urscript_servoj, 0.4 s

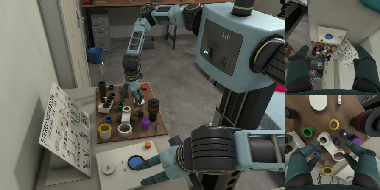R joints 71 70 -106 120 -115 64 113, 356 -272 136, 1 0 -100, -55 83 0, 61, tips 19 -39 131, 19 39 131, -19 39 131, -19 -39 131. L joints 117 79 -121 107 -57 67 25, 444 274 347, 6 -54 -84, 99 11 0, 112, tips 19 66 131, 19 -66 131, -19 -66 131, -19 66 131. Torso joints 856. Base. Camera 623 567 811, -29 -75 -59, -93 36 1
servoj([1.2333, 1.2178, -1.8466, 2.0910, -2.0063, 1.1227, 1.9763]) # right
rq_move(115) # right
set_thumb([0.019, -0.039, 0.131]) # right
set_index([0.019, 0.039, 0.131]) # right
set_middle([-0.019, 0.039, 0.131]) # right
set_ring([-0.019, -0.039, 0.131]) # right
servoj([2.0333, 1.3845, -2.1150, 1.8653, -0.9943, 1.1773, 0.4364]) # left
rq_move(0) # left
set_thumb([0.019, 0.066, 0.131]) # left
set_index([0.019, -0.066, 0.131]) # left
set_middle([-0.019, -0.066, 0.131]) # left
set_ring([-0.019, 0.066, 0.131]) # left
set_torso([0.856])
set_base([0.000, 0.000, 0.0000])

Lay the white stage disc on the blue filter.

servoj([1.1682, 1.5868, -1.8813, 2.1976, -2.0364, 1.0115, 1.8259]) # right
servoj([2.0327, 1.3813, -2.1152, 1.8629, -0.9944, 1.1766, 0.4369]) # left
set_base([0.000, 0.000, -0.0003])
